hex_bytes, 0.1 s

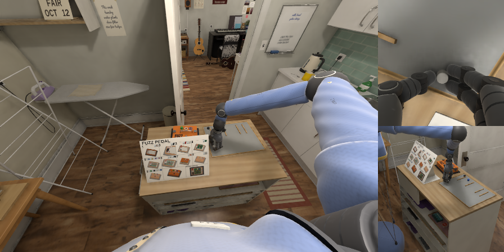R 197 846 579, 0 100 0, 49 0 -87, 17, tips 0 -20 176, 15 19 178, -15 19 178. Base. Camera 873, 0 73 68, 100 0 0

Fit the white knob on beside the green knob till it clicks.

800800800800800800EEB80081B8008007E68008007E7800800800800
